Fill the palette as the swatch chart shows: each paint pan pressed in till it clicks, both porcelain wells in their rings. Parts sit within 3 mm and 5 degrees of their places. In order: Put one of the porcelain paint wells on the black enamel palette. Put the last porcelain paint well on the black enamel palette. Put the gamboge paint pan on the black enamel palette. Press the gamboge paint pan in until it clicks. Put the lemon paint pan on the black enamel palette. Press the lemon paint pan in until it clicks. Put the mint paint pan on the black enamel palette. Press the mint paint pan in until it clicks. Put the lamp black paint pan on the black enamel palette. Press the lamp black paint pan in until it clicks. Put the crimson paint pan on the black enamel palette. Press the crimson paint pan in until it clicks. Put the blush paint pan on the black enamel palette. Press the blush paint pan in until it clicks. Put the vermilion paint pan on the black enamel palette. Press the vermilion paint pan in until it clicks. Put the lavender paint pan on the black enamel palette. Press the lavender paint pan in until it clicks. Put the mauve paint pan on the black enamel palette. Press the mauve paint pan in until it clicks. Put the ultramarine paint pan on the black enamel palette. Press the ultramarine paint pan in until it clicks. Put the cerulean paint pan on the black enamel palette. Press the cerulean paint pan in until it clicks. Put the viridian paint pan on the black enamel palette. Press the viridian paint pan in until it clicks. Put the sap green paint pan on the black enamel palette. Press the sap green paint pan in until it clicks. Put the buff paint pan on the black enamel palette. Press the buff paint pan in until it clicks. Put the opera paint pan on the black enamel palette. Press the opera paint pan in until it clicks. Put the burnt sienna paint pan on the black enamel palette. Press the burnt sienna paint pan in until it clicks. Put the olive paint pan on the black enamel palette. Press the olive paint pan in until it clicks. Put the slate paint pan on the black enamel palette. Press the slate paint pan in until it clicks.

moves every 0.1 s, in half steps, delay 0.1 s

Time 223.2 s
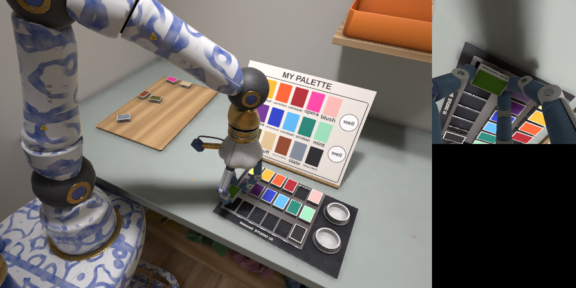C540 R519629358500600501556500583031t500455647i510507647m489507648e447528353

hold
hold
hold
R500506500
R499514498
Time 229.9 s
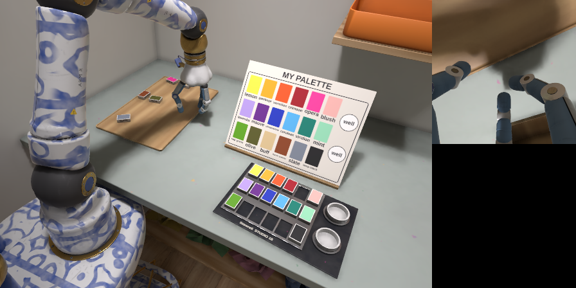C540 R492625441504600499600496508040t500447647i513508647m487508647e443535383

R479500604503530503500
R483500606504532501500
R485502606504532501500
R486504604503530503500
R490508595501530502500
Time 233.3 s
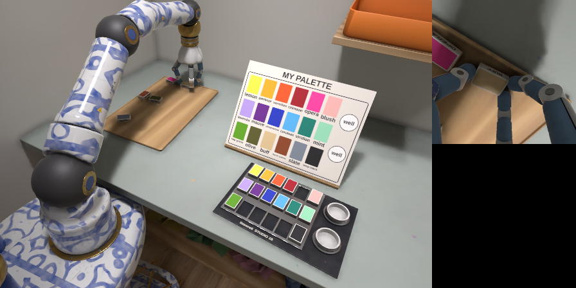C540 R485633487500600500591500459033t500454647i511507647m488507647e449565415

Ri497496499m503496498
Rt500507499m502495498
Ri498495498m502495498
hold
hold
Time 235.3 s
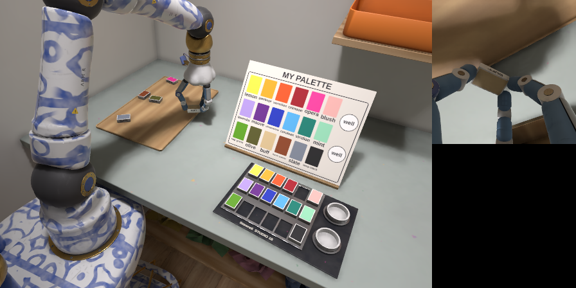C540 R496625431500600501599500513031t500455647i511507647m489507647e444532374

R536498392496472499500
R539498391496472499500
R538498394498472501500
R540498393498472501500
R544500396498472499500
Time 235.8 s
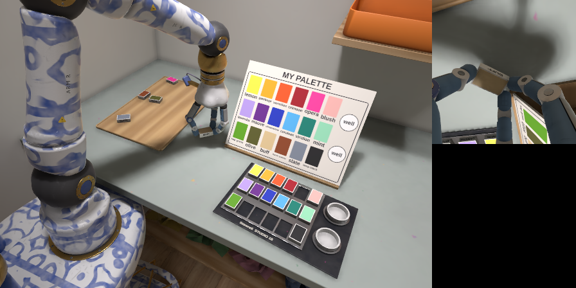C540 R505625406500600501593500536031t500455647i511507647m489507647e444528362

R544500394498472499500
R546500395498472499500
R548500395496472499500
R550500396496470499500
R552500396498470499500
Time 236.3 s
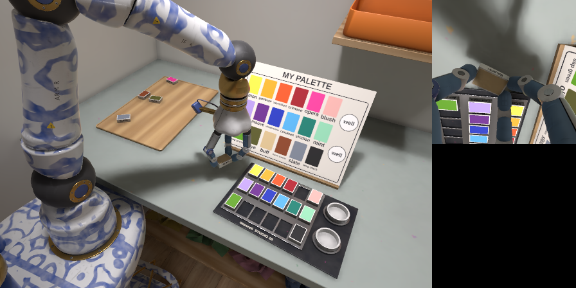C540 R516625378500600501581500559031t500455647i511507647m489507647e446527356

R553502401498472499500
R550504409498472499500
R545508419498474499500
R535512439498476499500
R523514459499482498500
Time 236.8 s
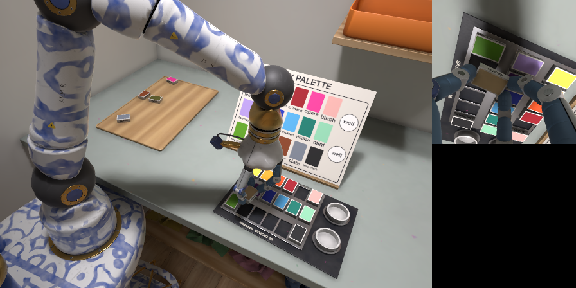C540 R529626354499600501563500578031t500455647i511507647m489507647e455530356

R511510478499490498500
R504504493498496499500
hold
hold
R500506500503500503500
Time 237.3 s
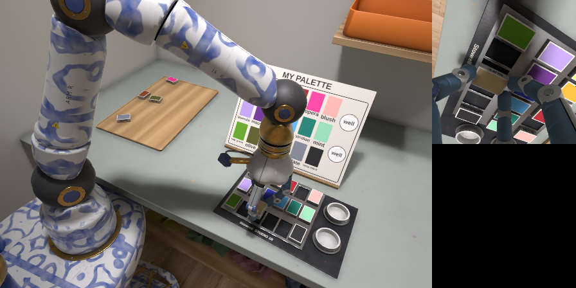C540 R532628348500600500556500583031t500455647i511507647m489507647e459531357

R502514501505500504500
R502518501505500504500
R500516500
R500512500
R500508500
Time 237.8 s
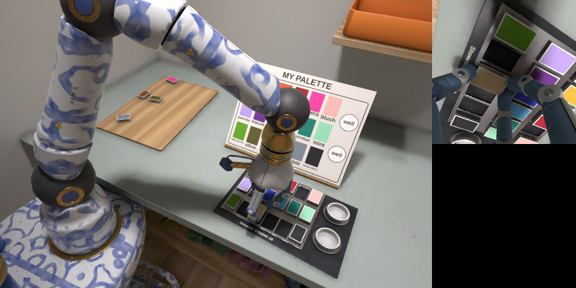C540 R532632348497600503556499583031t500455647i511507647m489507647e462532357

R500504500
hold
hold
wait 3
R498500501
hold
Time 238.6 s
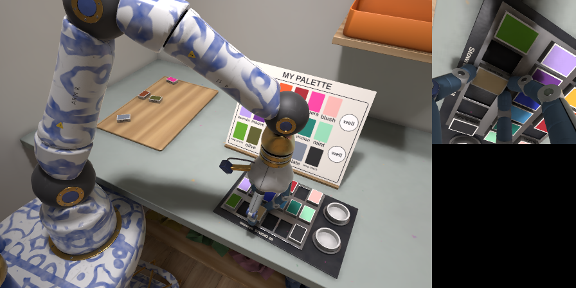C540 R532633348498600503556499583031t500455647i511507647m489507647e462532358

hold
Rt500493500i502501500m498501500
hold
Rt500493500
Rt500494500i502501500m498501500
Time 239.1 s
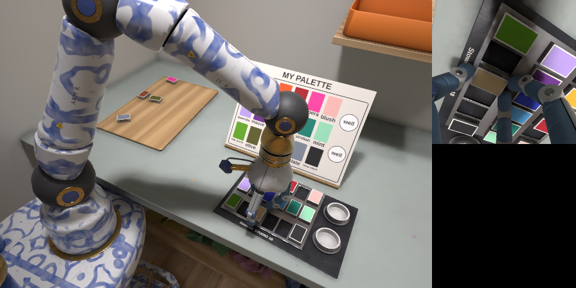C540 R532633348498600503556499583036t500450647i512507647m488508647e462532357

Ri501500500
Rt500498500
Ri499500500
Rm501500500
Rt500501500m502499500
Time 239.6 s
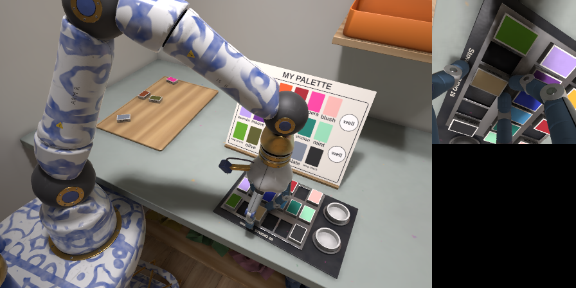C540 R532633348497600503556499583041t500445647i513508647m487508647e462532357

hold
hold
Rm501499500
hold
R502498501m500499500
R501494502m499499500
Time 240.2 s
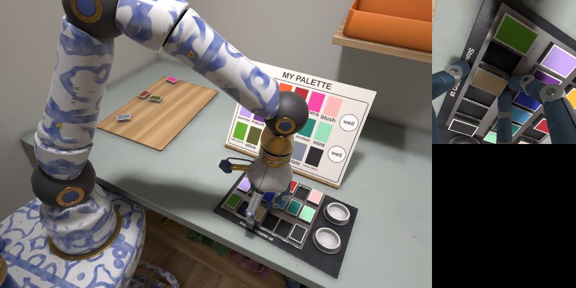C540 R532633348498600503556499583039t500446647i512508647m488508647e462532358

R501486502
R503478505m499500500
R510478516502500494500t500501500i501500500
R517482526503498489500
R519490529506498487500t500502500
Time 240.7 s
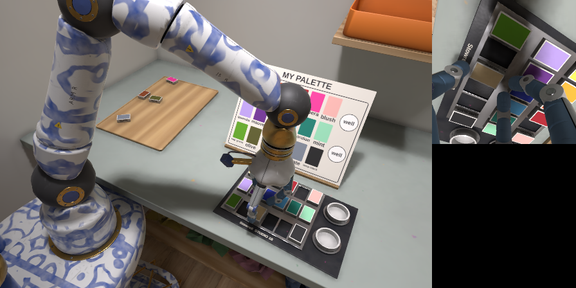C540 R533629350499600504556498583040t500446647i512508647m487507647e461532357

R516498524509500490500
R509508513
R503516505
R499518502i500500499
R500518500
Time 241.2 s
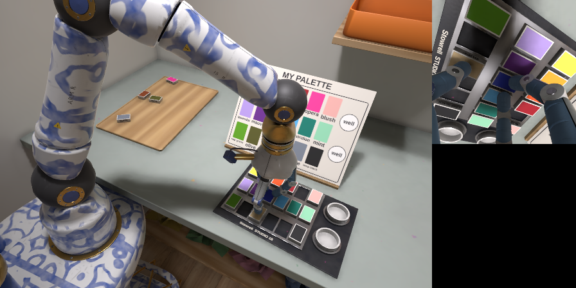C540 R536629355506600508555490583039t500447647i513508647m487507647e460531357

R502518501502500499500t500500499
Rt500498500
Rt500497501
Rt500497502
R499510502t500499502
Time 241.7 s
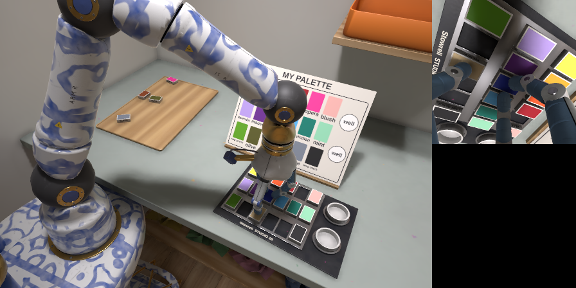C540 R536630355505600506555492583038t500448645i513508646m487507647e461532358

R499496502t500499501
R497482503
R489476516505508497500
R478480531502518499500
R463488554500524500500
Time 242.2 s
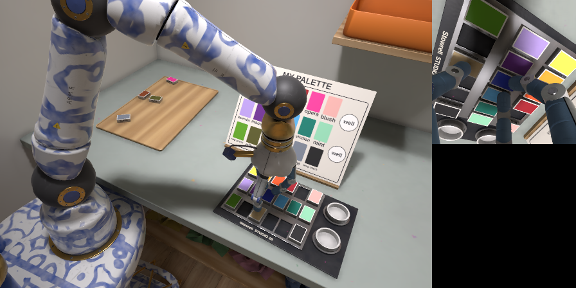C540 R535627357506600508558490581039t500447647i513508646m487507647e456530356

R450492571499528502500
R444494583499530502500
R442498591499532502500
R440500595499532502500
R440500595501530502500
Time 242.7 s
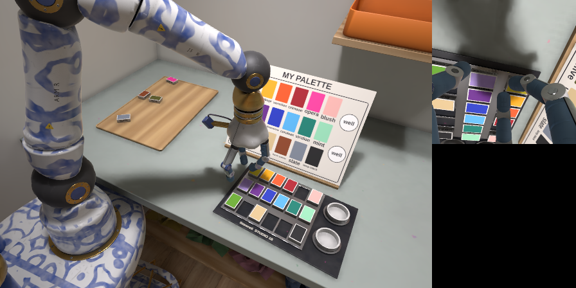C540 R523625375507600505576491565039t500447647i513508646m487507647e447528355

R442500595501530502500
R445500594501530502500
R446500599501532502500
R448500597501532502500
R448500597501532502500
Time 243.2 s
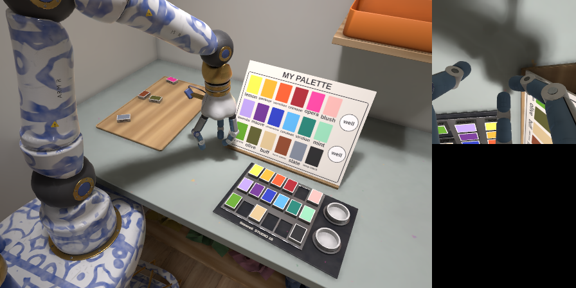C540 R508625400507600502591493541039t500447647i513508646m487507647e443527357

R450500598501530502500
R452500598501530502500
R452500598501532504500
R454500597503532503500
R456500598503530503500e492522562
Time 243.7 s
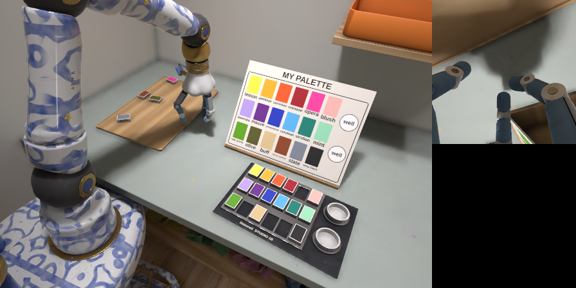C540 R494625428505600499599495511039t500447647i513508646m487507647e443531372

R458500600501530502500
R460500601501530502500
R463500597503530503500
R464500600504532501500
R465502602502532501500
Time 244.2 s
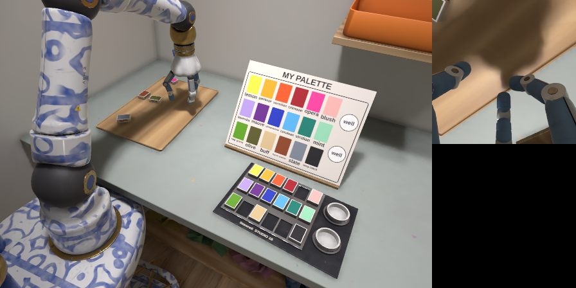C540 R484625451503600499599497486039t500447647i513508646m487507647e441537387

R465502602501530502500
R468502601503530503500
R470502600504530501500
R474506594504530501500
R478512581504530501500
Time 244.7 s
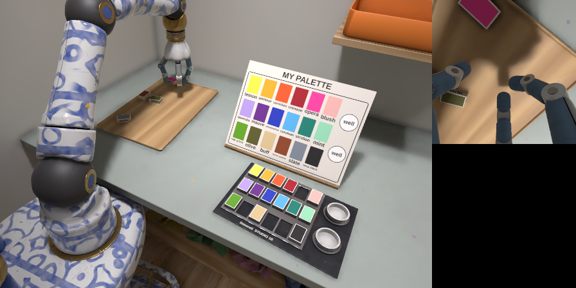C540 R475626478502600498591498458039t500447647i513508646m487507647e440552406

R484514560503526503500
R490514539503520503500
R498510520
hold
hold
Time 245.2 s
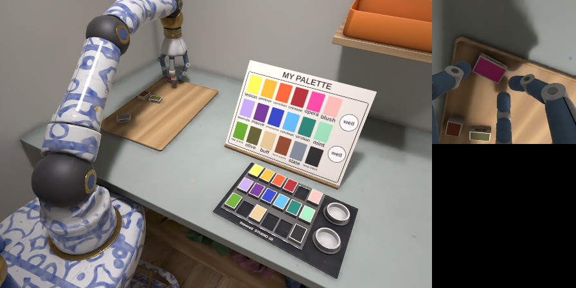C540 R471629493500600500581500441039t500447647i513508646m487507647e443566417

hold
hold
hold
R502498501
hold
hold
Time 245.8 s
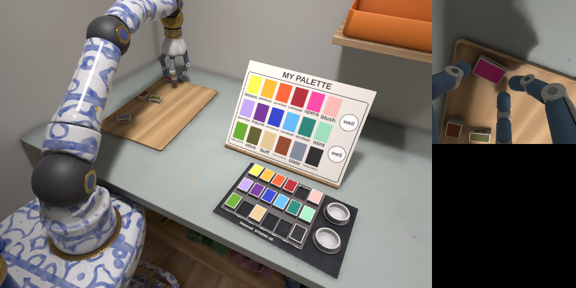C540 R471629493500600500581500441039t500447647i513508646m487507647e443566416

hold
R499506502
R499512504
R499522504
R499526502
R500518500
